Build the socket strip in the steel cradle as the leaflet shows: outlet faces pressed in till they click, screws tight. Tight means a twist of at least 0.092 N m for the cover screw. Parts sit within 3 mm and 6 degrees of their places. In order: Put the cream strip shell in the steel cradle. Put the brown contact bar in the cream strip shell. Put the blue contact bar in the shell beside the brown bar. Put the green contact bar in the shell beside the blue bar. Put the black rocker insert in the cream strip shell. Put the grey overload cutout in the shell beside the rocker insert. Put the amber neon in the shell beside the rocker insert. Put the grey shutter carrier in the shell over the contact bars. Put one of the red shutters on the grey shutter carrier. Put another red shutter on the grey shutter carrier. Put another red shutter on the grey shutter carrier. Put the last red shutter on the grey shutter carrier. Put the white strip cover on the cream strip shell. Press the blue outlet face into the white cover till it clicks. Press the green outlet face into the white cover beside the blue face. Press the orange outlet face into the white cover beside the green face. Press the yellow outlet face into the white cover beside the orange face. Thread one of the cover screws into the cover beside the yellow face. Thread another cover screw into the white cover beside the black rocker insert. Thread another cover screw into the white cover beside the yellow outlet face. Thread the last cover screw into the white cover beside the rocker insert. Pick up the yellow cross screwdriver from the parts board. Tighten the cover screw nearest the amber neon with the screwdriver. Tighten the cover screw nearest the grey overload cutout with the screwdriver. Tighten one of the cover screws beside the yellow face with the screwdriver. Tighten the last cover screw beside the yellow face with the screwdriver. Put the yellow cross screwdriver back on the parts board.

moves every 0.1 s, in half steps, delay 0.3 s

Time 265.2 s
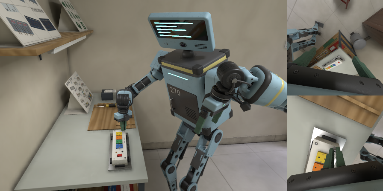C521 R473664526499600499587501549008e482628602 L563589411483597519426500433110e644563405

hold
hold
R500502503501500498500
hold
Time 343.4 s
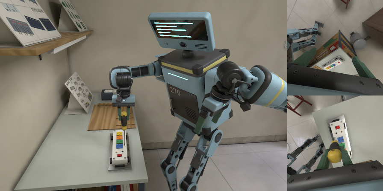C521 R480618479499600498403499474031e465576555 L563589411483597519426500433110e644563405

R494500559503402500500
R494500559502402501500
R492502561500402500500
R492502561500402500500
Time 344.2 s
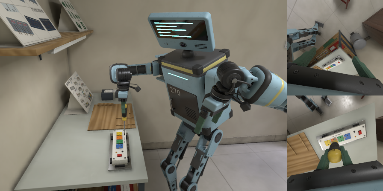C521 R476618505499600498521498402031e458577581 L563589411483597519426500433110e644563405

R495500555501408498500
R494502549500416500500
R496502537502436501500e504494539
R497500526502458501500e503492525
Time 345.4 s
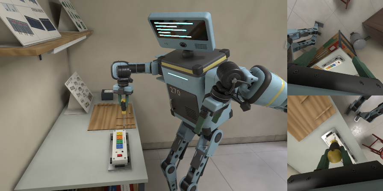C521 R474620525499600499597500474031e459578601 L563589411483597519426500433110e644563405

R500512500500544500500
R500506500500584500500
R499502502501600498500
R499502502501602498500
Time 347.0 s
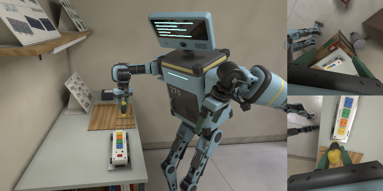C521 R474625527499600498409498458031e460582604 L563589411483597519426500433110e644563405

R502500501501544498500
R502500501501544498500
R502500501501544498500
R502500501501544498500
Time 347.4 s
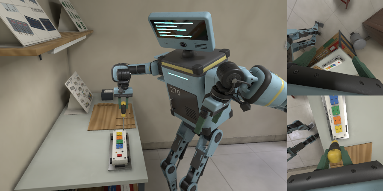C521 R474625527499600498400499492031e460582604 L563589411483597519426500433110e644563405

R502500501501544498500
R502500501501542498500e498496499
R502500501501542498500
R502500501501544498500
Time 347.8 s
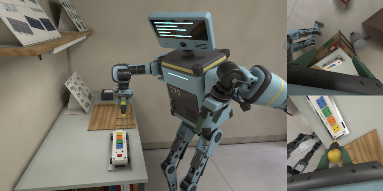C521 R474625527499600498403499526031e460583604 L563589411483597519426500433110e644563405

R502500501501544498500
R502500501501544498500
R502500501501544498500
R503500500501544498500
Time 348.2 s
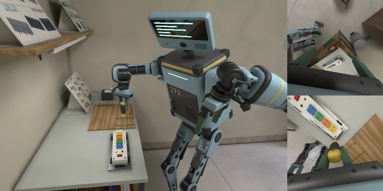C521 R474625527499600498417500556031e460583604 L563589411483597519426500433110e644563405

R501500498501544498500
R500500500501542498500
R502500501501542498500
R502500501501544498500
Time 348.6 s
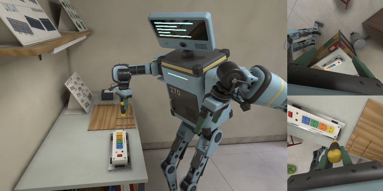C521 R474625527499600499441500581031e460584603 L563589411483597519426500433110e644563405

R502500501501544498500e500496500
R500500500501544498500
R501500498501544498500
R503500500501542498500
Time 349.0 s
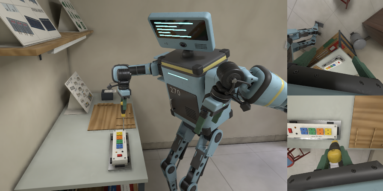C521 R474625527499600498471501596031e460584603 L563589411483597519426500433110e644563405

R500500500500488500500
hold
hold
hold
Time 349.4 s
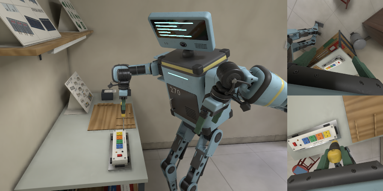C521 R474625527499600499487501599031e460584603 L563589411483597519426500433110e644563405

hold
R500500500500520500500
R500500500500538500500
R500502500500526500500
R500502500500508500500
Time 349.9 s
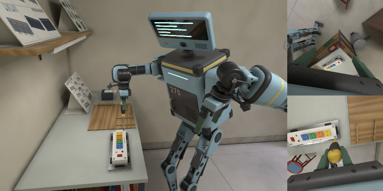C521 R474625527499600499489501599031e460584603 L563589411483597519426500433110e644563405

hold
hold
R500502500500494500500
R500498500500486500500
R500482500500488500500
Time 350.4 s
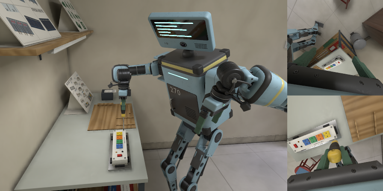C521 R474625527499600499500501600031e461584603 L563589411483597519426500433110e644563405

R498466499500490500500
R496468499500468500500
R493478499500438500500
R490488497500416500500e498488499
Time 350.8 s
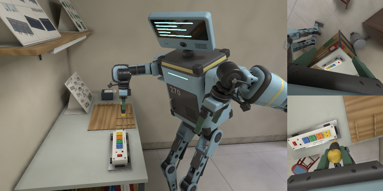C521 R474622527499600499492501600031e460583602 L563589411483597519426500433110e644563405

R490496497502406501500e498490499
R490500497502402501500e498496499
R488500496500402500500e500498500
R490502497500402500500
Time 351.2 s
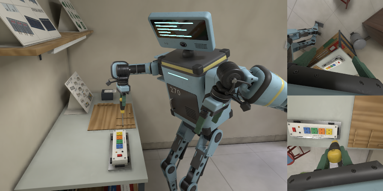C521 R472618526499600499445501583031e460580602 L563589411483597519426500433110e644563405

R490502497500400500500
R490502497500400500500
R488498496500400500500
R490500497502402501500
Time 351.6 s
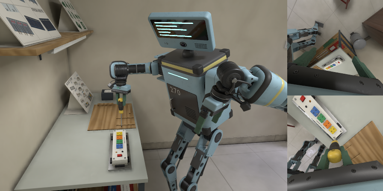C521 R470618526499600499403500522031e460580602 L563589411483597519426500433110e644563405

R490500497502402501500
R490500497500400500500e499492502
R488500496500400500500
R487500497500402500500
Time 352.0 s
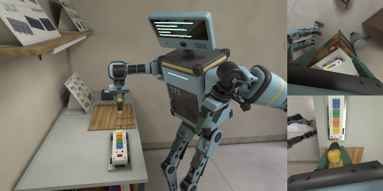C521 R468619525499600499414499449031e460580601 L563589411483597519426500433110e644563405

R490500497500402500500
R490502497500400500500
R490502497500400500500
R490500497500400500500
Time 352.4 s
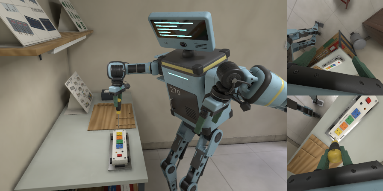C521 R465619524500600499473499404031e460579601 L563589411483597519426500433110e644563405

R490500497499402502500
R490500497499408502500e498492499
R491500495502416501500e498490496
R493500497502436501500
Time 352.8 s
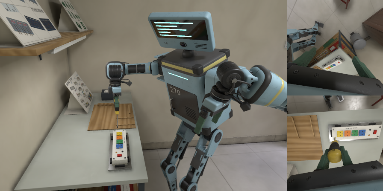C521 R463619523500600499547499412031e459580600 L563589411483597519426500433110e644563405

R496500499500458500500
R497500500500478500500
R500498500
hold
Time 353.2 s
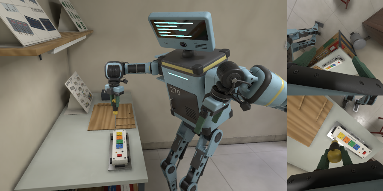C521 R461619523499600499587500450031e459579600 L563589411483597519426500433110e644563405

hold
R495508506
R491516511
R491516511
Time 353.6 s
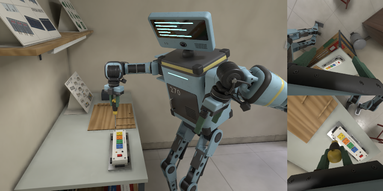C521 R461619523499600499590500456031e459578600 L563589411483597519426500433110e644563405

R495514506
R497514503
R500512500500506500500
R500508500500544500500
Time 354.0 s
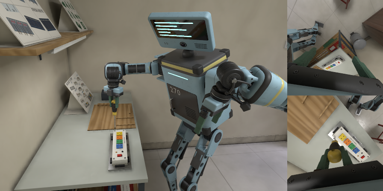C521 R459622525499600499590500456031e460580602 L563589411483597519426500433110e644563405

R499506502500584500500
R499504502501600498500
R499502502501602498500
R500502503501604498500
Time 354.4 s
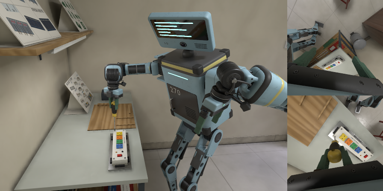C521 R459624525499600499577500436031e460581602 L563589411483597519426500433110e644563405

R500502503500604500500
R500502503501604498500e500498503
R500502503501604498500
R500502503501604498500
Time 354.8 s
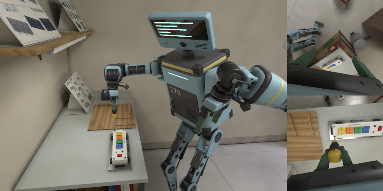C521 R459625525499600498508498400031e460583603 L563589411483597519426500433110e644563405

R500502503501604498500
R500502503501604498500
R503502503501600498500
R503502503501578498500
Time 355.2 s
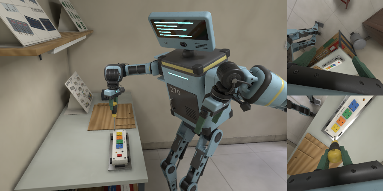C521 R459625525499600498434498425031e460583603 L563589411483597519426500433110e644563405

R502502501501556498500
R502502501501546498500
R502502501501544498500
R502502501501542498500
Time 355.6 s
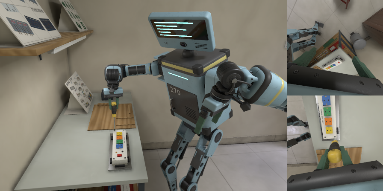C521 R459625525499600498402499481031e461584603 L563589411483597519426500433110e644563405

R502502501501542498500
R503502500503544500500
R503502500503544500500
R502502501501544498500e498496499
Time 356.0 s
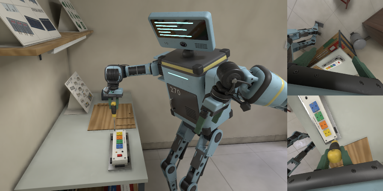C521 R459625526499600498401500515031e461585603 L563589411483597519426500433110e644563405

R502502501501544498500
R502500501501544498500
R502500501501542498500
R502500501501544498500
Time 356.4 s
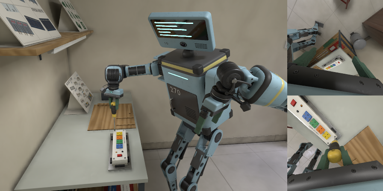C521 R459625525499600498412500548031e461585603 L563589411483597519426500433110e644563405

R500500500500494500500
hold
hold
hold
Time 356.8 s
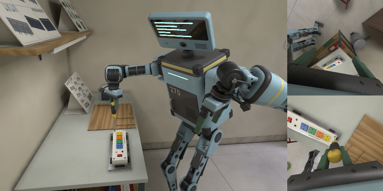C521 R459625525499600498428501570031e461585603 L563589411483597519426500433110e644563405

hold
R500500500500518500500
R500500500500536500500
R500500500500526500500
hold
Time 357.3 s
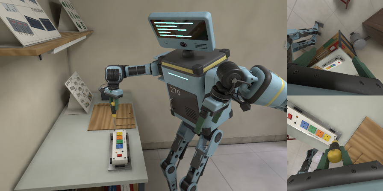C521 R459625525499600498423500564031e461585603 L563589411483597519426500433110e644563405

R500500500500504500500
hold
hold
R500500500500494500500
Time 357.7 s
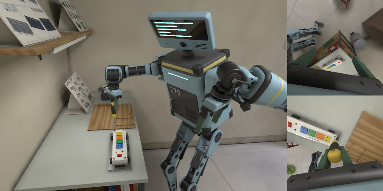C521 R459625525499600498433501574031e461586603 L563589411483597519426500433110e644563405

R500498500500486500500
R500482500500488500500
R499464504500496500500e496470505
R487462526500504500500e499458527
